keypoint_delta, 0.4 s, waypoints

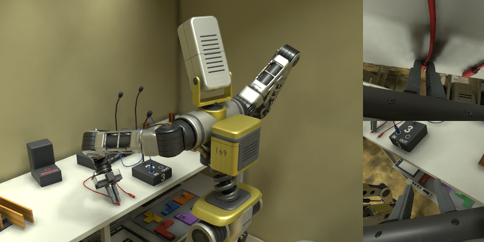R 217 703 1673, -78 62 -6, -8 0 100, 35. L -278 872 1363, 41 74 -53, 79 0 61, 10. Base. Camera 1688, 0 35 94, 100 0 0

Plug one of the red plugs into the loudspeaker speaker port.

R499499500502502504503502495 L489435499478521517494521528 B500500500
